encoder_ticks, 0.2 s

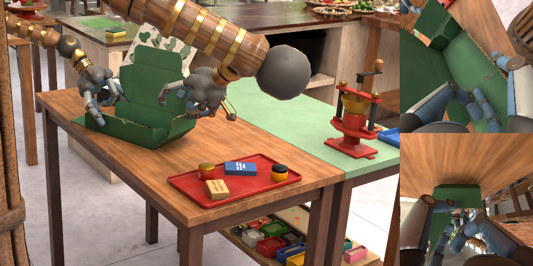R joints 60 67 -108 110 101 -52 -104, 554 -63 135, -10 71 -69, -77 39 50, 77, tips 0 -37 175, -26 0 113, 0 59 178, -60 0 179. L joints 79 69 -121 107 105 -39 20, 549 218 50, 15 -72 -68, -98 -18 -2, 146, tips 0 87 183, -26 0 114, -1 -79 182, -42 -1 177. Torso joints 415. Base. Camera -630 -1225 724, 69 63 -37, 68 -73 4
2735,2814,819,3298,3193,1461,862,77,0,-37,175,-26,0,113,0,59,178,-60,0,179,2948,2832,668,3267,3244,1609,2280,146,0,87,183,-26,0,114,-1,-79,182,-42,-1,177,415,0,0,2048

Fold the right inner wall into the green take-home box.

2748,2828,817,3280,3203,1443,838,76,0,-36,175,-26,0,114,0,59,178,-60,0,179,2954,2814,672,3254,3263,1597,2248,131,0,84,183,-26,0,114,0,-73,183,-55,-4,179,412,0,0,2048
